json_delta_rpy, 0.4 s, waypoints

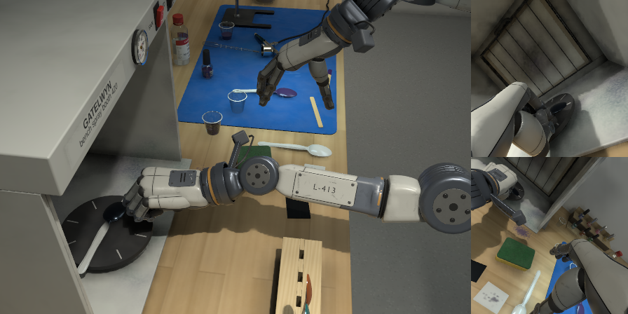R 530 -30 127, 0 0 -100, 100 0 0, 96, tips 15 -12 123, 21 106 124, 4 106 125, -13 107 122, -28 104 102. L 768 187 30, 57 9 -82, -81 -11 -58, 0, tips 22 -44 80, 17 -47 124, 6 -44 74, -10 -40 66, -22 -39 60. Camera 527 693 623, 12 -74 -66, -99 -15 -1

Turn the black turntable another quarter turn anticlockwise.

{"right": {"position": {"x": 0.5, "y": 0.0, "z": -0.2}}, "left": {"position": {"x": 3.6, "y": -4.5, "z": -3.1}, "rotation": {"roll": 0.0, "pitch": 0.3, "yaw": 0.0}, "thumb": {"thumb_x": 0.7, "thumb_y": -0.4, "thumb_z": 0.0}, "index": {"index_x": -0.3, "index_y": -1.1, "index_z": 0.7}, "middle": {"middle_x": 0.0, "middle_y": 0.3, "middle_z": 0.5}, "ring": {"ring_x": 0.0, "ring_y": -0.1, "ring_z": 0.3}, "little": {"little_x": -0.1, "little_y": 0.1, "little_z": 0.3}}}
